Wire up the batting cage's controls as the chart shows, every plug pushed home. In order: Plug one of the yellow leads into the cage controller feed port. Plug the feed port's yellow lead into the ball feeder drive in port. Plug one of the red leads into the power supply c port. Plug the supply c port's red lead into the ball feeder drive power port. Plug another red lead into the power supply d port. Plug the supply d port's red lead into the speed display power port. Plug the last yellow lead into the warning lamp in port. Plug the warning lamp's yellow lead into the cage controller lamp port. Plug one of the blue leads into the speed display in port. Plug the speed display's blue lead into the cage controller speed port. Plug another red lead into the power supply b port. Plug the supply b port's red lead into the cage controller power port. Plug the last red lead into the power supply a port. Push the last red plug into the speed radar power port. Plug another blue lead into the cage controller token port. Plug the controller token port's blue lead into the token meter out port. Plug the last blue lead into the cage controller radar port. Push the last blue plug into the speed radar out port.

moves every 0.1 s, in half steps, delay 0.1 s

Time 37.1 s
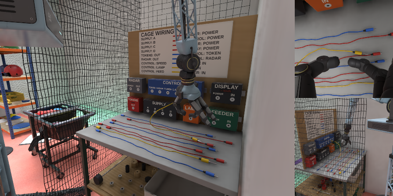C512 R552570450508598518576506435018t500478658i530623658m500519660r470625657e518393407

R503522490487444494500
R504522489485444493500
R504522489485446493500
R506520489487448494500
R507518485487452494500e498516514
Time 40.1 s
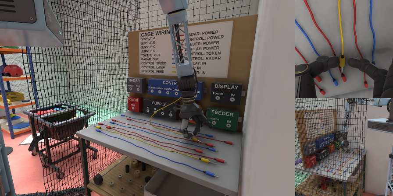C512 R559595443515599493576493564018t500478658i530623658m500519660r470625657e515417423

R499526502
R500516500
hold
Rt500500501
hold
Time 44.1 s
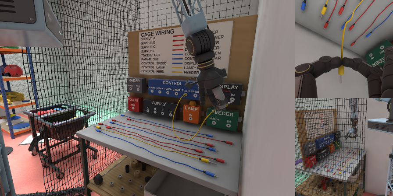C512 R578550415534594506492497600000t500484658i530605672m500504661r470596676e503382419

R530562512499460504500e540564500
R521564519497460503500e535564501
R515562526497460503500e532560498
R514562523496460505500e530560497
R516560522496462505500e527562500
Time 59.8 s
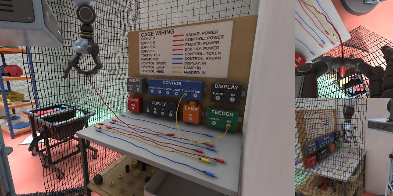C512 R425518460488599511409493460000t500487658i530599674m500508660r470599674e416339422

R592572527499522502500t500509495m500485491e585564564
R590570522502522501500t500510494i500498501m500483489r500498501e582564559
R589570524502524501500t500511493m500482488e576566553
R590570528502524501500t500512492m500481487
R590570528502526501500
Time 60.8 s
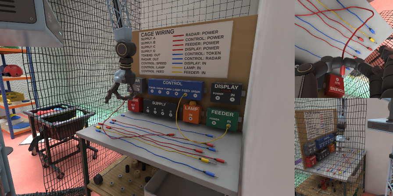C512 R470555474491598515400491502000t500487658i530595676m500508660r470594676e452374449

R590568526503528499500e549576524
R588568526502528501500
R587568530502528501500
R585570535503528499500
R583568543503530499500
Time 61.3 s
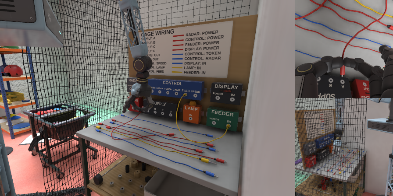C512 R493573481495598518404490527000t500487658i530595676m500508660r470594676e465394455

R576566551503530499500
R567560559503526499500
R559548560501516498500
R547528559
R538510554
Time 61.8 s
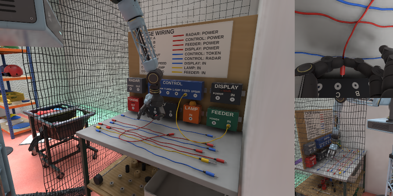C512 R512590493499598519413490548000t500487658i530595676m500508660r470594676e468416461

R525502539t500511493i500499500m500482488
R512500521t500510494m500484490
Rt500506497i500498501m500489494r500499501
Ri500499500m500490495
Ri500501500
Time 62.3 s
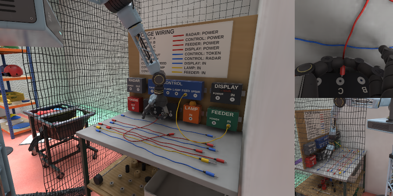C512 R518591502500598519413490548000t500487658i530594677m500508661r470594676e465423464

R500498500i500511494r500512494
Ri500512494r500512494
Ri500511494r500511494
Ri500511493r500511493
Ri500511493r500511493
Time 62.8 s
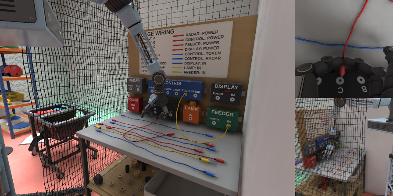C512 R518591502500598519413490548000t500487658i530604671m500507661r470605671e465423464

Ri500511493r500511492
Ri500510493r500510492
Ri500509493r500510492
hold
hold
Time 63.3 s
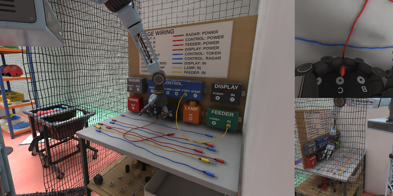C512 R518591502500598519413490548000t500487658i530620660m500507661r470622659e465423464

R510496507499500502500
R519494514
R519498514501500503500
R510504509
R506506506
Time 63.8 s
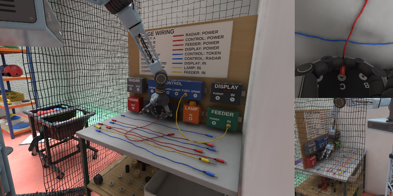C512 R520591504498598519413489548000t500487658i530623658m500507661r470625657e466425464

R505502506
R503496505
R503488505
R503482503
R503478505
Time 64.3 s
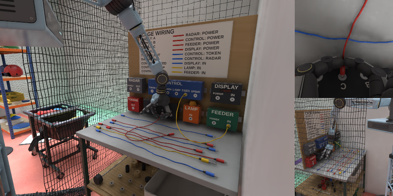C512 R521591505498598520413489548000t500487659i530623658m500507661r470625657e465426464

R504480508
R506482508i500503497r500502498
R507488511
R508492513i500502498
hold
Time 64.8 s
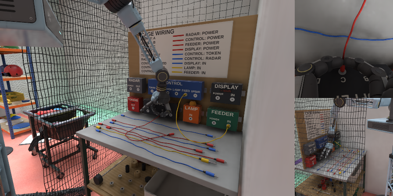C512 R521587505498598519413489548000t500486659i530625656m500508662r470626655e464423464

R507494513t500506497
Rr500499501
hold
R502496507
R502502507
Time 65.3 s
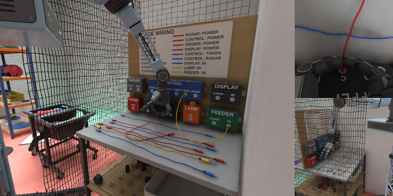C512 R522587506498598519413489548000t500486659i530626655m500508662r470626656e464424464

R502506507
R502506507
hold
hold
hold
R505504510
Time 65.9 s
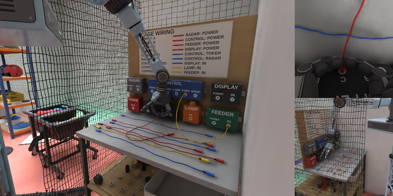C512 R522588506498598520413489548000t500486659i530626655m500508662r470626656e464424464

R506504514
R507506517
R508506521
R510506522
R509504519
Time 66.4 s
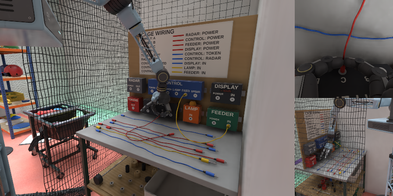C512 R522588506498598519413489548000t500487658i530626655m500508661r470626656e464425464

R504504514
R500504506
R501504504
Rt500505498
hold
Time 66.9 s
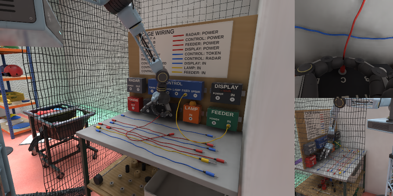C512 R522588506498598520413489548000t500487658i530626655m500508661r470626656e464425464

R500504506
hold
R501506509
R504506514
R507506519
R508506521
R508506521
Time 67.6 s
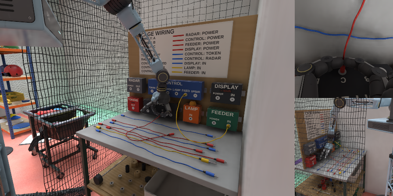C512 R522588507498598519413489548000t500487658i530626655m500508661r470626656e464426464

hold
R504504514
R500504506
R501504504
Rt500504499
hold
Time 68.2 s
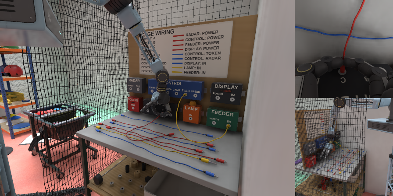C512 R522588506498598520413489548000t500486658i530626655m500508661r470626656e464425464

hold
R501504504t500499499i500499501m500505499r500499501
R499502502t500495499m500510499
R500502500t500493499m500512499
Rm500507500
R501498498t500495501m500501501
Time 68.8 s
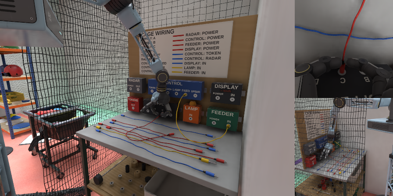C512 R522589507498598520413489548012t500482657i530625656m500517659r470625657e464425464

R499494496t500499501
R499492496t500501501
R499492496m500499500
hold
hold
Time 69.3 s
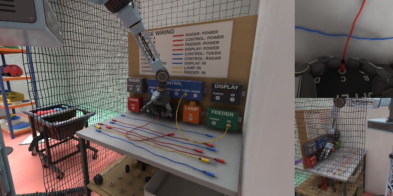C512 R522587506498598520413489548013t500481658i530625656m500517660r470625657e464423464

hold
Rt500503500m500496500
R500502500t500505500m500495500
Rm500495500
Rt500504500m500495500
Rt500504500m500495500
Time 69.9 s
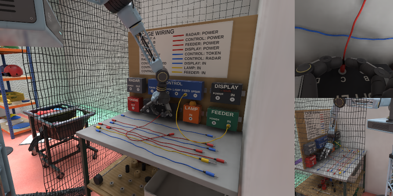C512 R521588506498598520413489548003t500485658i530625656m500511660r470625657e464423464

Rt500504500m500495500
Rt500500499i500500501m500499499
Rt500504497i500496503m500492495r500498502
Rt500508494i500493506m500486490r500494505
Rt500511492i500493506m500481487r500491508
Ri500504497r500504497
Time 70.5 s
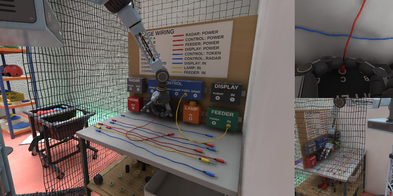C512 R521588506498598520413489548000t500486658i530621659m500509661r470623659e464423464

Rt500511493
Ri500506495r500506494
Rr500503497
hold
Ri500501499
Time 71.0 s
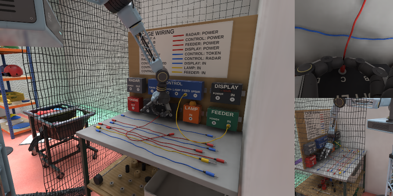C512 R522588506498598520413489548000t500487658i530626656m500510661r470626655e464423464

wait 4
R503500505
R507498511
R510498516
R513496519
R512496516
R510494514501500498500t500508495i500502498
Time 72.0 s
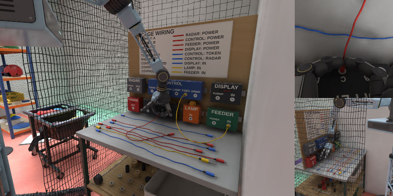C512 R522588506498598519413489548000t500487658i530626655m500509660r470626655e464425464

R506494508
R502494501
hold
R503496499
hold
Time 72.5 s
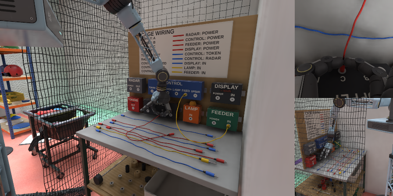C512 R522588506498598519413489548000t500487658i530627654m500508660r470626655e464424465

hold
R501498498t500498500i500497502m500505500r500499501
R498498493t500494500m500510500
R492494485t500493499i500499500m500511499
R486488477t500495499i500504496m500506500r500499501
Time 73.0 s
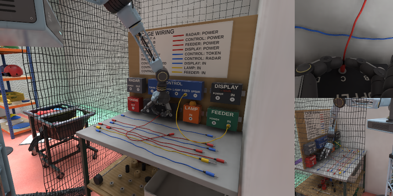C512 R521587506499598519413489548007t500484658i530621660m500514660r470625656e464424464

R481476467t500498500i500505496
R476466457m500499500
R469456446500502500500t500501501m500499501e514426477
R463450438500506500500t500501500i500501499e516414469
R459446430503510499500e516410463
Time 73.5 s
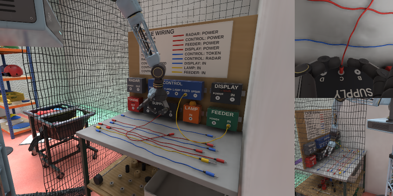C512 R515578493500598520414490549013t500481658i530625657m500517660r470625657e467406459

R456444427503514499500
R453444422503514499500
R451444422501514498500e481424475
R451444415499516497500e453434489
R456444415499516497500e445442493
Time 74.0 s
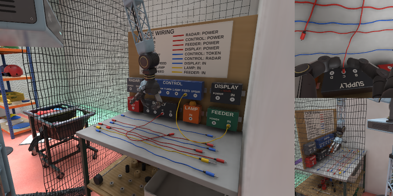C512 R504565476504597522420490559013t500481658i530625657m500517660r470624657e467389452

R492456413498514499500e480456483
R538472413497514501500e523474474
R577492430497516503500
R599506452495516503500
R606520477495514503500
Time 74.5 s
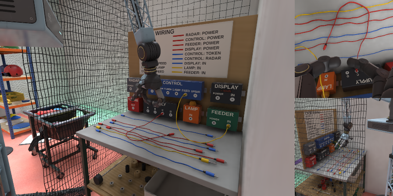C512 R510557456507598520429491569013t500481658i530625657m500517660r470624657e466379447

R605534493495514503500e585538470
R583556503494514505500e563560495
R552574508495514503500
R523586505496508501500
R508588502498504499500
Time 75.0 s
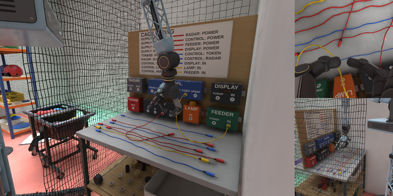C512 R531573455506599514438493578013t500481658i530625657m500517660r470624657e486395443

R501578503
R499562502
R499534502
R498512499
hold
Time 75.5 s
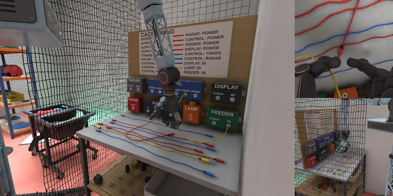C512 R531586455507599513438494579013t500481658i530625657m500517660r470624657e490407445

hold
R504506501500506500500t500498500m500501500
R506514500500516500500t500496500m500503500
R506522500500522500500
R508524500500526500500
